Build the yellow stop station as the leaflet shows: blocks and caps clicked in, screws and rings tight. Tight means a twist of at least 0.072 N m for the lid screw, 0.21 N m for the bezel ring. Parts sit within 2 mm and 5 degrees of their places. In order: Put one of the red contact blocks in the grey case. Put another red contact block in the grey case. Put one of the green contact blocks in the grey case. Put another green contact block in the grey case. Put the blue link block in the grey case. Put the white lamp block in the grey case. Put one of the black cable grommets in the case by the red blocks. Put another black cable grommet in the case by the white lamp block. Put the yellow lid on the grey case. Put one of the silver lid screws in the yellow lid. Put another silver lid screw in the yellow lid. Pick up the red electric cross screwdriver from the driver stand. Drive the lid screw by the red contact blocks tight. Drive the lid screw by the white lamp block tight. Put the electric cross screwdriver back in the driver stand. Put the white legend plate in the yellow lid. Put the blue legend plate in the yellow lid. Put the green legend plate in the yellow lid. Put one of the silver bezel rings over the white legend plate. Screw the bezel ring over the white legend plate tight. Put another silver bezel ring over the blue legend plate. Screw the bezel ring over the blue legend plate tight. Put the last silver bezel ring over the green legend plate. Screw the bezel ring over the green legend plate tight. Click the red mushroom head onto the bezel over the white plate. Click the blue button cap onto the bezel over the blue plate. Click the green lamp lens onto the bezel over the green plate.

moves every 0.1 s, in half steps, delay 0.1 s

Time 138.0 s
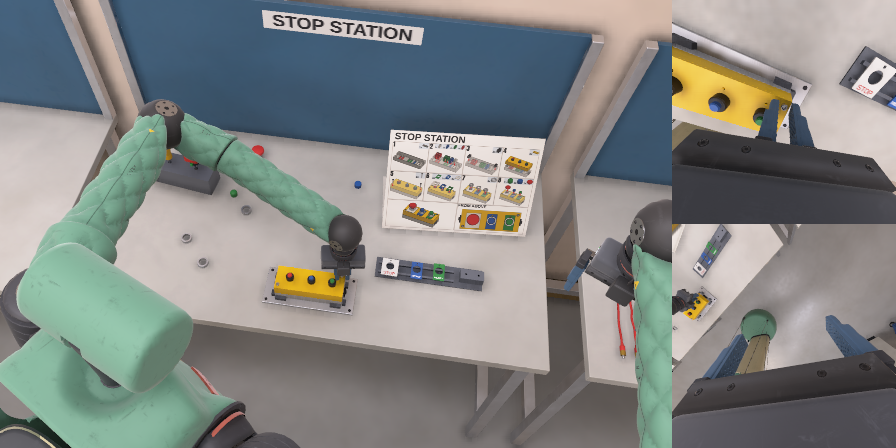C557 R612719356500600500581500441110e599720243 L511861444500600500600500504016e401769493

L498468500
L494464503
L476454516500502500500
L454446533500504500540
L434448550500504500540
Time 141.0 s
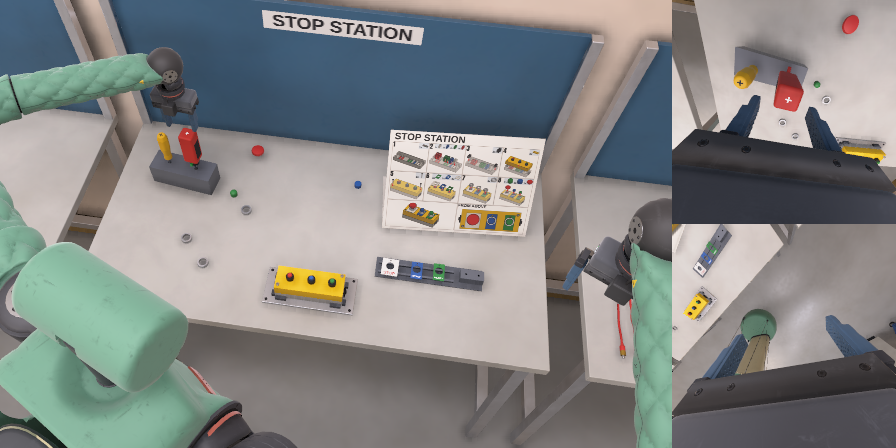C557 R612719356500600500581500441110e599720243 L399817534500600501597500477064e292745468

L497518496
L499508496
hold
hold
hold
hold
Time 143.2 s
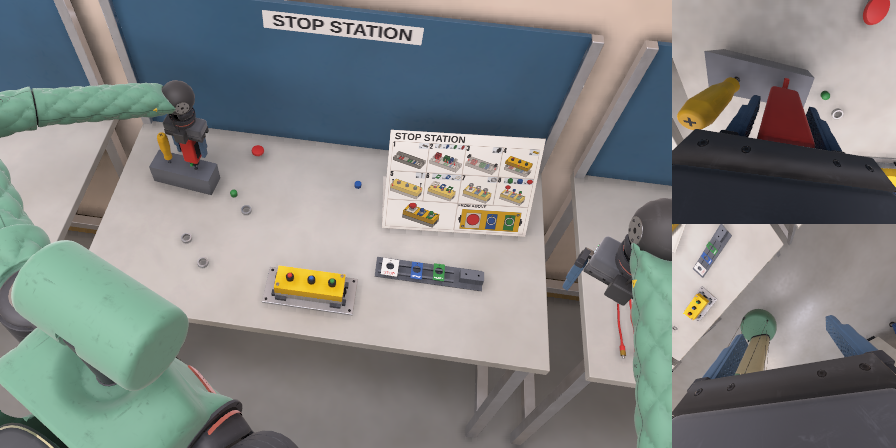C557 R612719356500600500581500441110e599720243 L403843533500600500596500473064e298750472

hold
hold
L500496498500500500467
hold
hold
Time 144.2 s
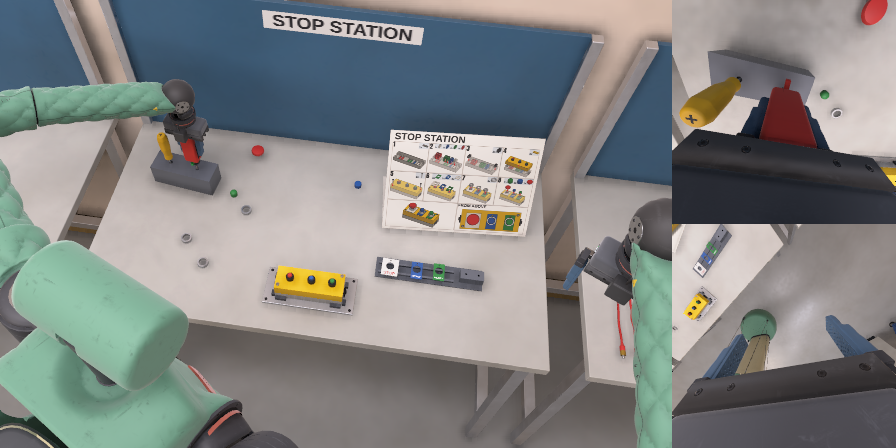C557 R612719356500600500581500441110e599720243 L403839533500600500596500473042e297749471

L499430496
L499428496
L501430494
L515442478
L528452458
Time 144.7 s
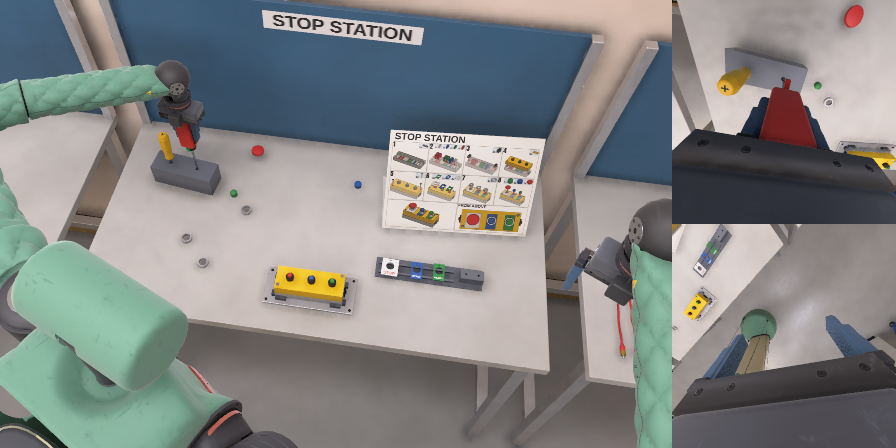C557 R612719356500600500581500441110e599720243 L404822531500600500596500473042e295746469

Re504498512 L543468433e520490513
L551482418e527492518
L556488411e529494520
L556492409
L558492409
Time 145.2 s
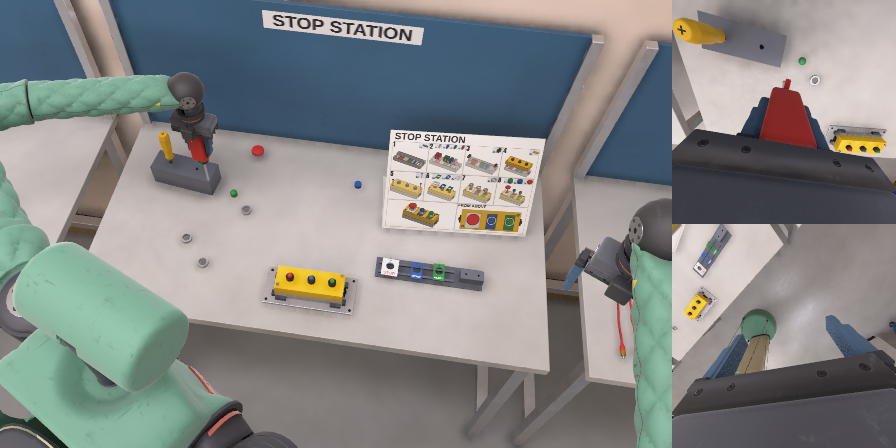C557 R612719356500600500581500441110e599720243 L418818510500600501596501473042e298744472

L560494409
L558494411
L556492411e555494532
L554492411e561492534
L556492409e566498535
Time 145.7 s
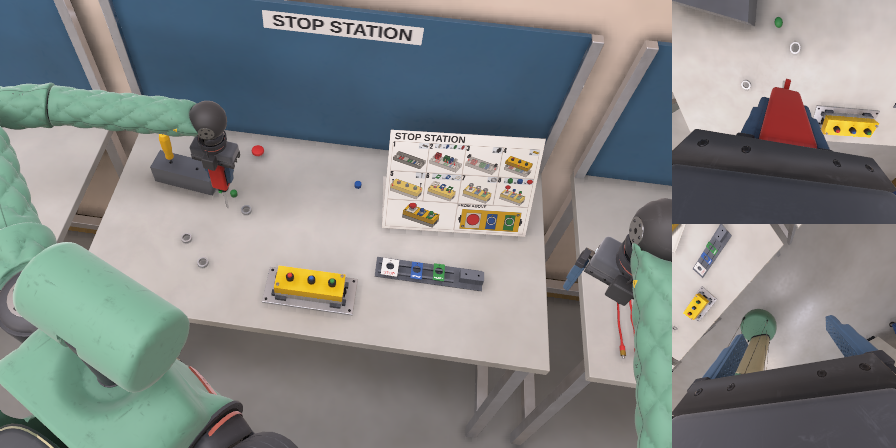C557 R612719356500600500581500441110e599720243 L434817486500600501596501473042e309743479

L558494411e570498536
L560496411e582496539
L558496411e586498536
Re504496512 L556496409e590500536
L554496409e596502533
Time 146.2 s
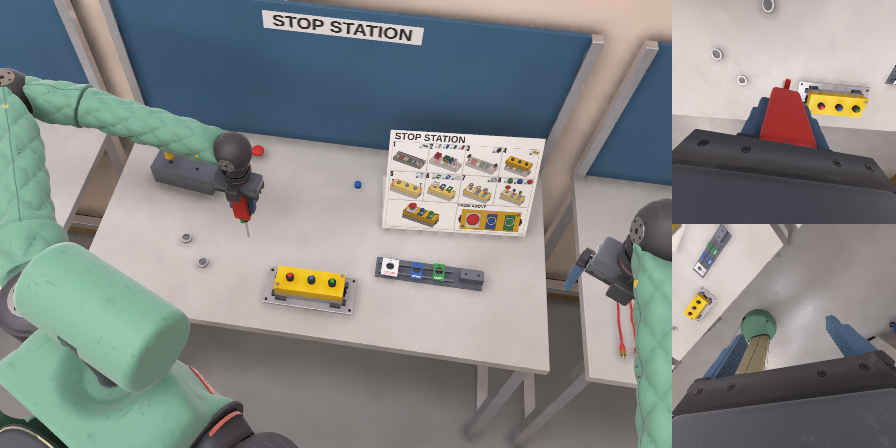C557 R612720356500600500581500441110e599721243 L451817462499600501596501473042e329743488

L558490411e606496531
L556504411e607506529
L553510418e604512523
L543518433e589512517
L529528451
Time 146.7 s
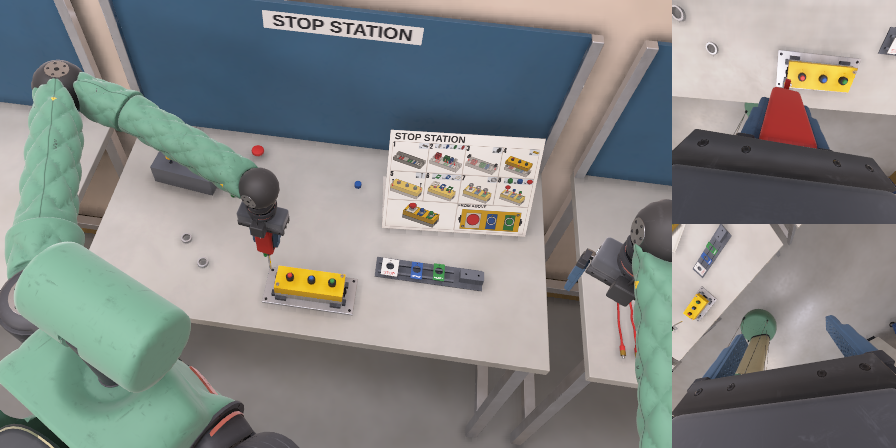C557 R613719356500600500581500441110e599720243 L467819440499600501596501473042e355744496

L511524478
L499520494
L494510501
L496502501
L498500498
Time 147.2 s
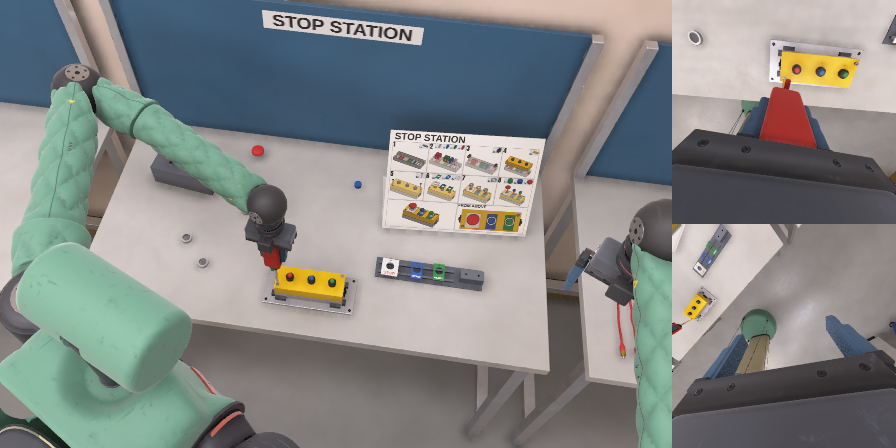C557 R612719356500600500581500441110e599720243 L468825438500600500596500473042e359747496

hold
hold
hold
hold
hold
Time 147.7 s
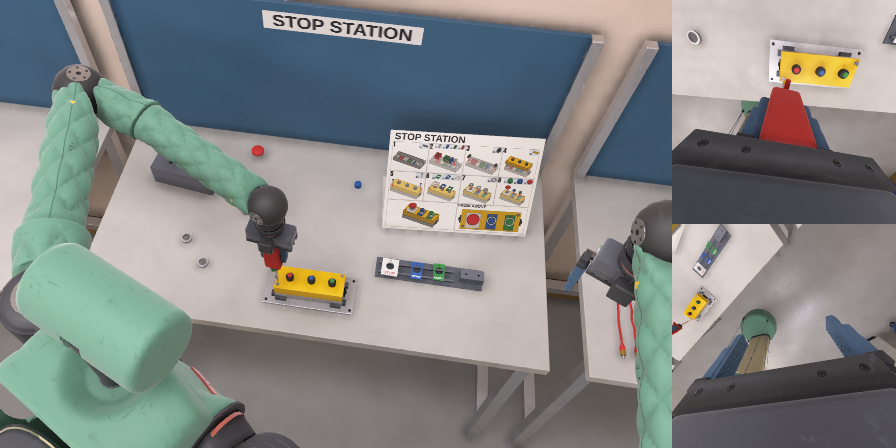C557 R613719356500600500581500441110e599720243 L469825437500600500596500473042e359747496

hold
hold
L496498501
L494498501
hold
hold
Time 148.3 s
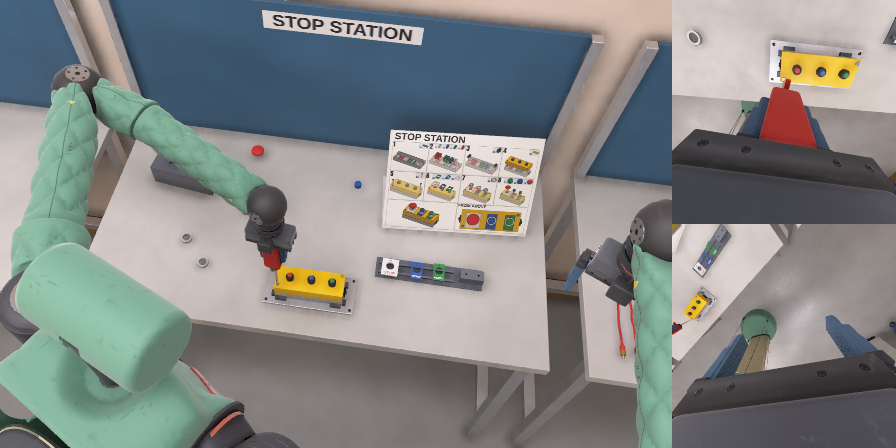C557 R612719356500600500581500441110e599720243 L468825438500600500596500473042e359747496

hold
L496496503
L497498505
L497502505
L496506503
L498504500
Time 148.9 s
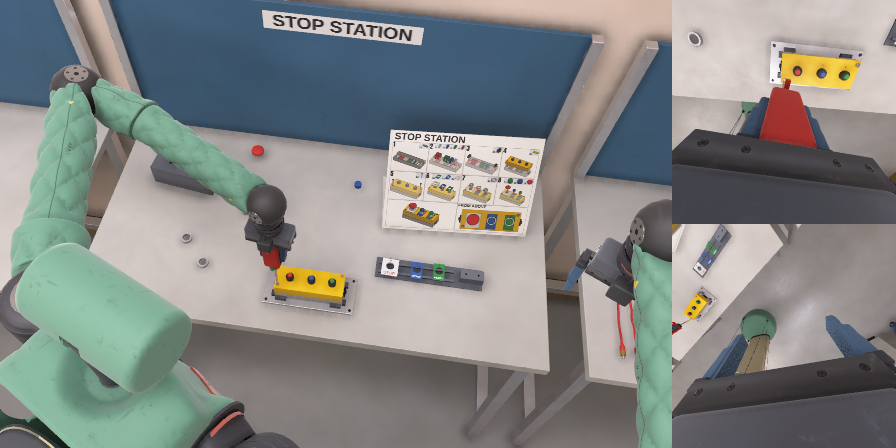C557 R612719356500600500581500441110e599720243 L468826439500600500596500473042e358748496

L498500500
L496500501
L494500501
L493500497
L495502495
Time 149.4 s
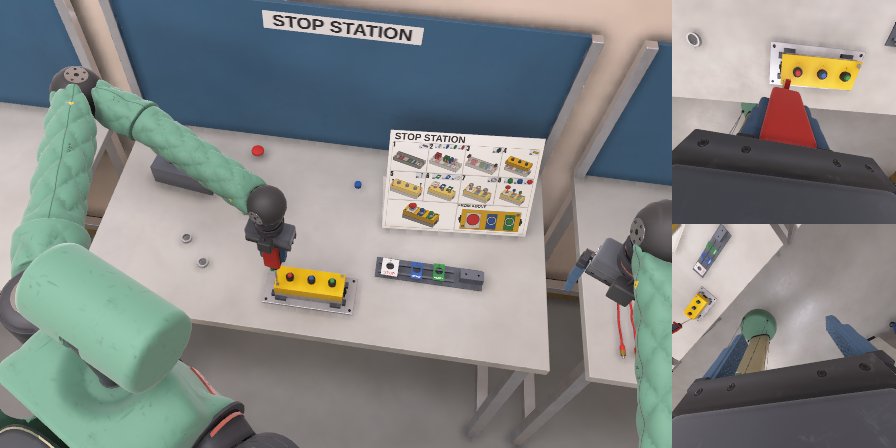C557 R612719356500600500581500441110e599720243 L468827439500600500596500473042e357748496

L497502494
L499504496
L498508498
L494514499
L492518501
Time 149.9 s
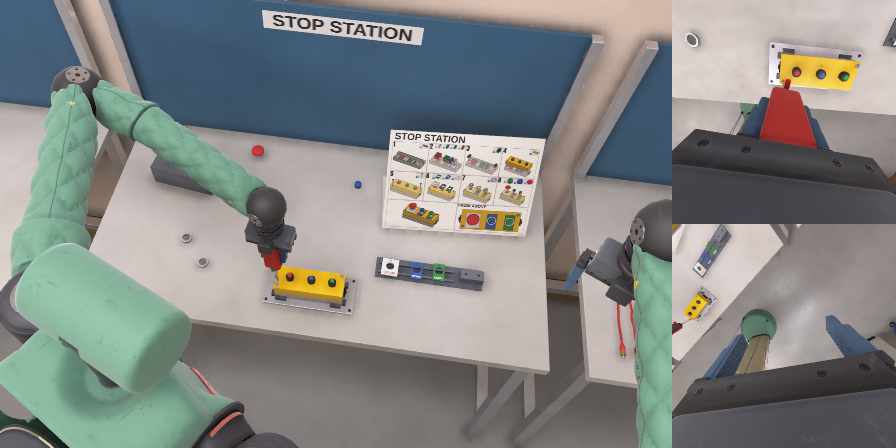C557 R612719356500600500581500441110e599720243 L469827438501600501596499473042e358749496

L492524503
L495532505
L496542503
hold
L494542499
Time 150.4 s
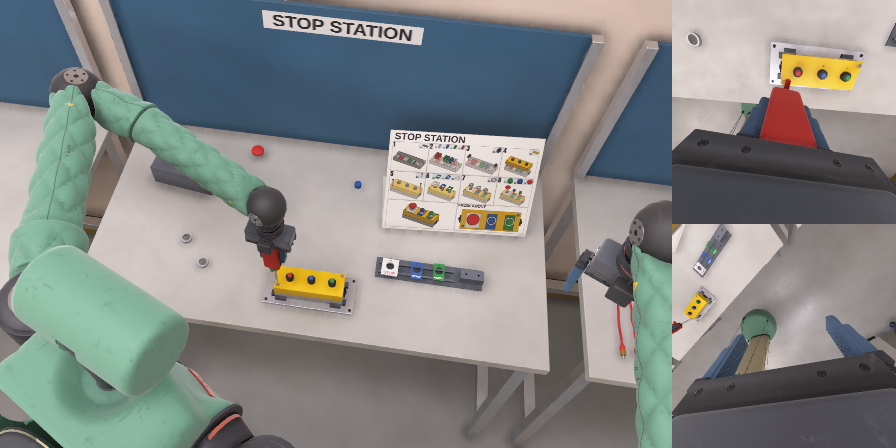C557 R612719355500600500581500441110e599720244 L468827438501600501596499473042e358750496

L492540503501500504500
hold
hold
hold
hold
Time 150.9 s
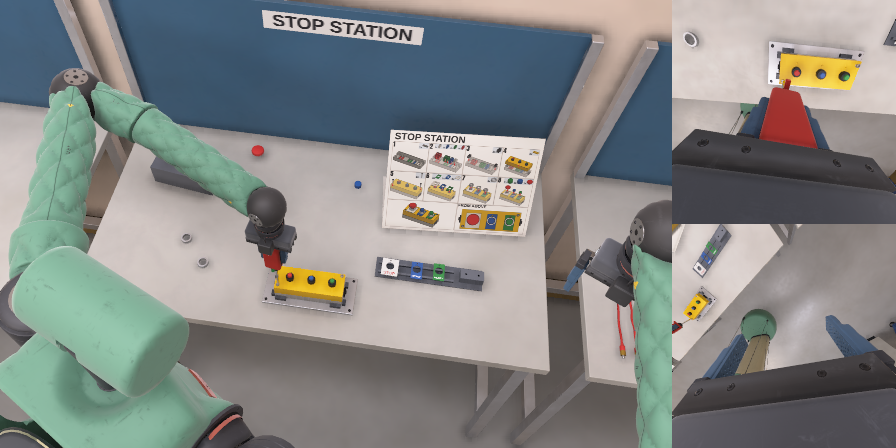C557 R612719356500600500581500441110e600720244 L468828438501600499596499473042e358750496

hold
hold
hold
hold
hold
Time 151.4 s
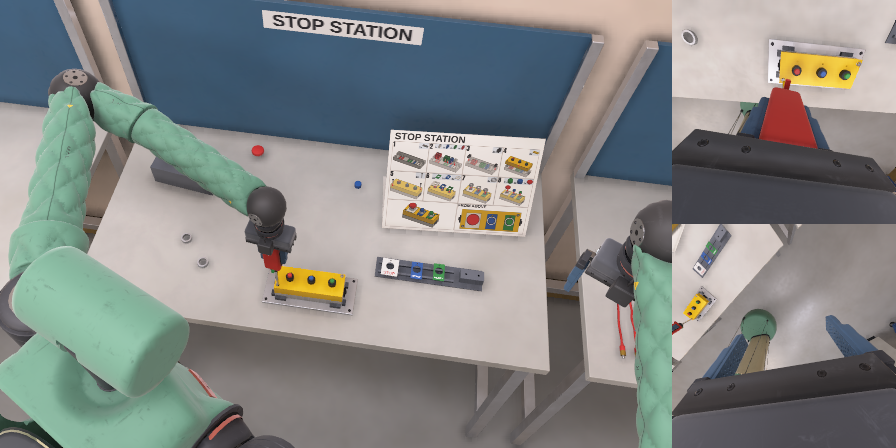C557 R612719356500600500581500441110e600720244 L468828438499600499596500473042e358750496

hold
hold
hold
hold
hold
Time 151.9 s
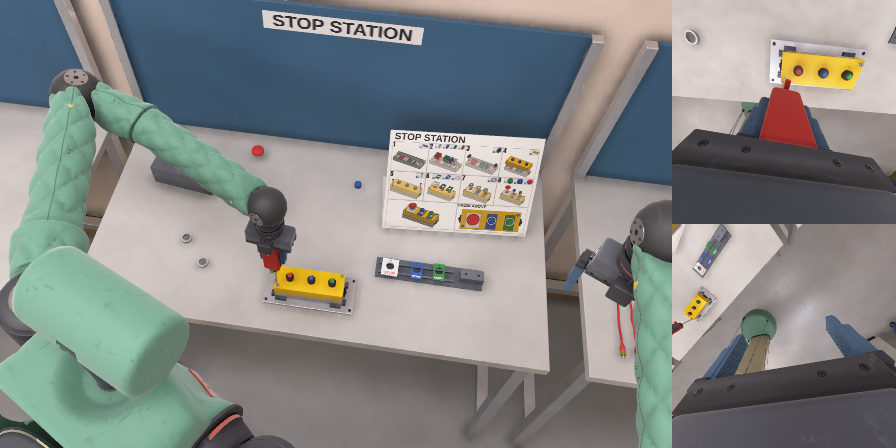C557 R612719356500600500581500441110e599720244 L468828438499600501596501473042e358750496

hold
hold
hold
hold
L498498500
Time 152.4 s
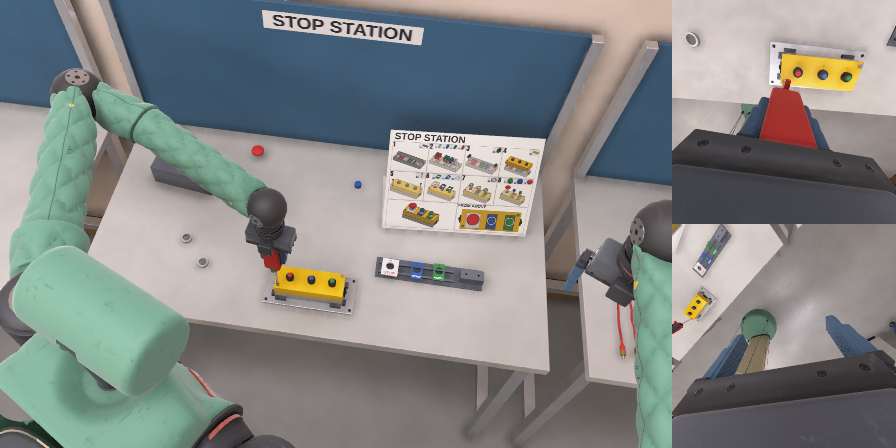C557 R612719356500600500581500441110e599720244 L468829438500600500596500473042e358750496

hold
hold
hold
hold
hold
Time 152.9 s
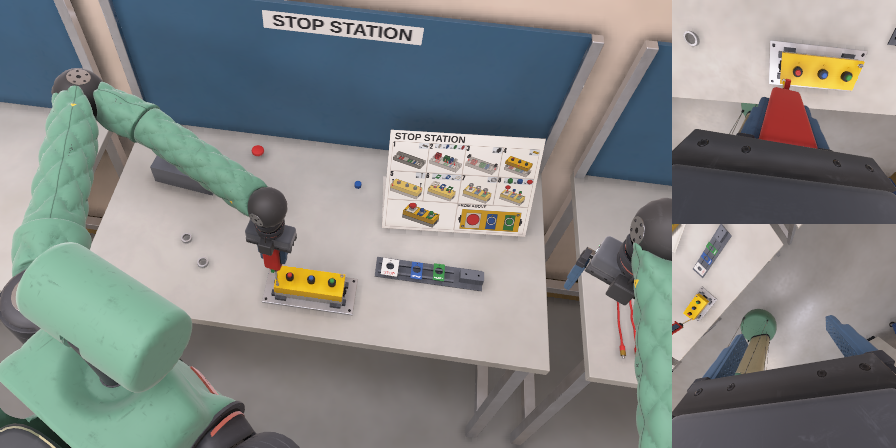C557 R612719356500600500581500441110e599720243 L468829438500600500596500473042e358750496

L498478498502500500500
L502460500
L519452505
L542458510
L568468512e572482506
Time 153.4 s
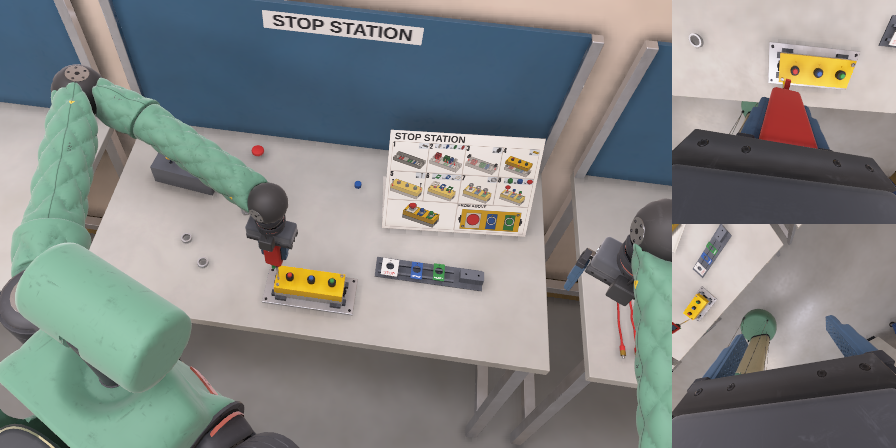C557 R612719356500600500581500441110e599720243 L471821439500600501596500473042e362746497

L589478515e591488503
Re504498512 L599486514e599496502
L601492512e601506498
L597494512502500498500e598504494
L584510510e590516491
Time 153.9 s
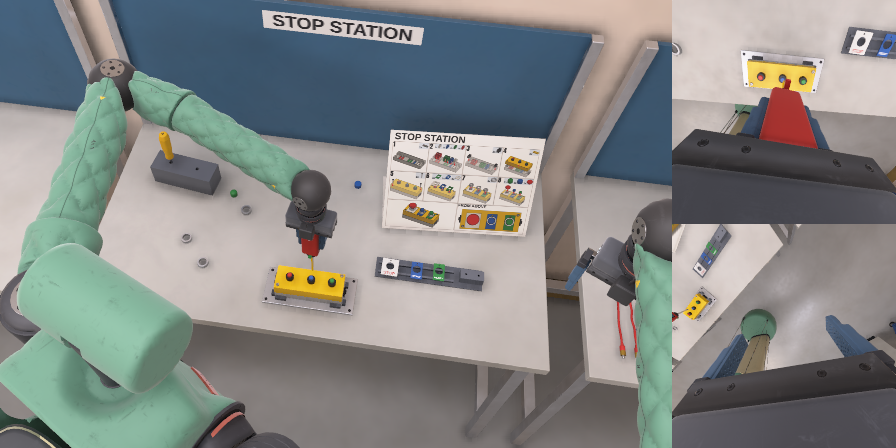C557 R613719356500600500581500441110e599721244 L497817443499600501596501473042e387744497

L568516508e574516491
L545526506e554520494
L521526503
L502520500
L496512501
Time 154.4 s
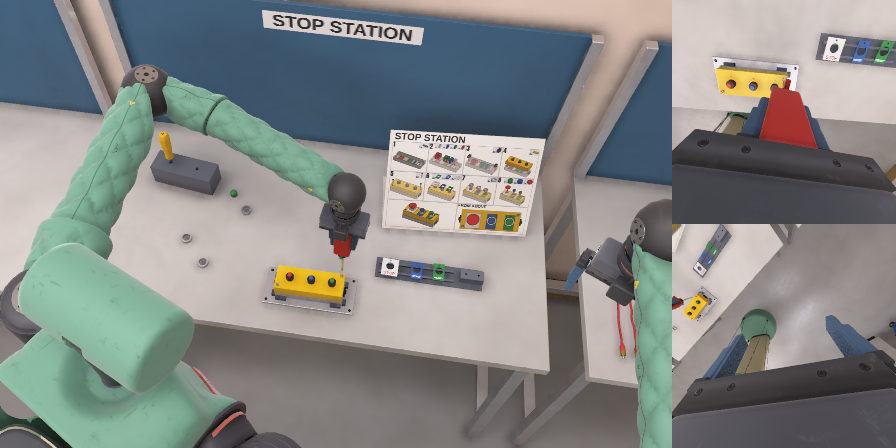C557 R612719356500600500581500441110e599720243 L511824445500600501596501473042e397747496

L496506499
hold
L498498498
hold
hold
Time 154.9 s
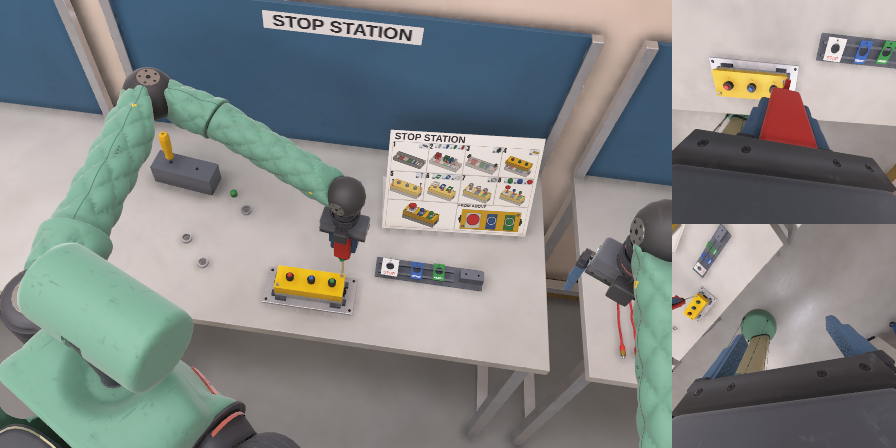C557 R612719356500600500581500441110e599720243 L511825445500600502596500473042e397748496

hold
L493502497
L493508495
L495506497
L500500500
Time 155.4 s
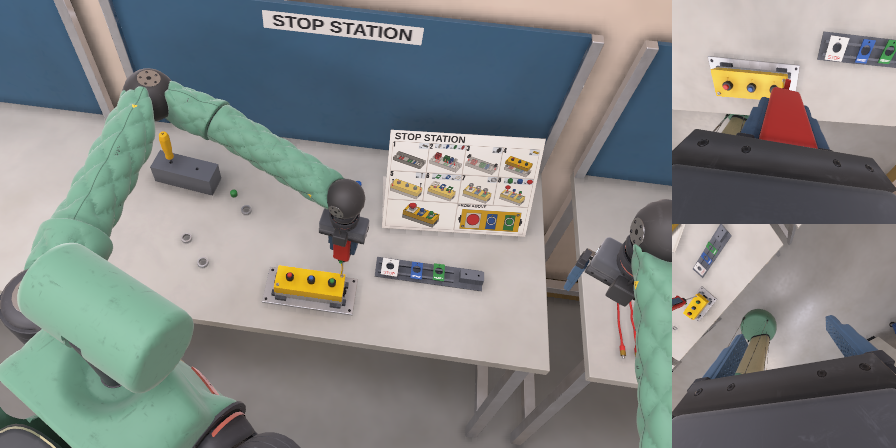C557 R612719356500600500581500441110e599720243 L511827444500600501596500473042e397749496

L498498500
L494498501
L493498497
L495498495
L497498496
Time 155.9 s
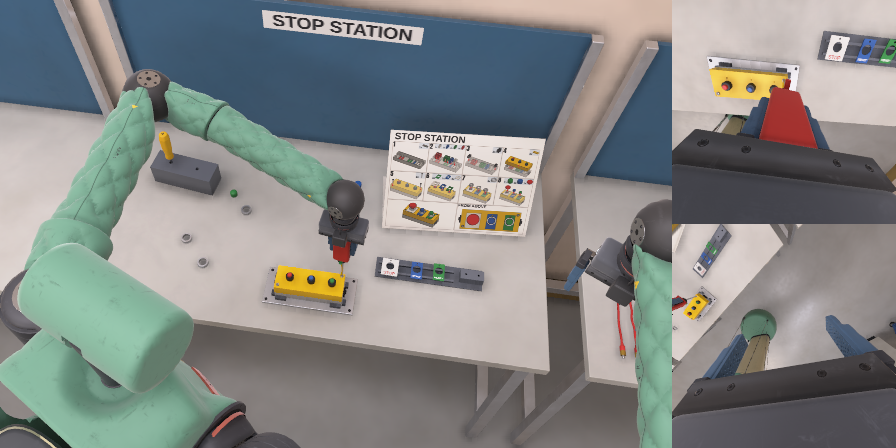C557 R612719356500600500581500441110e599720243 L511828444500600502596500473042e397749496

L500500498
L500504498
L498508498
L496514501
L496520501
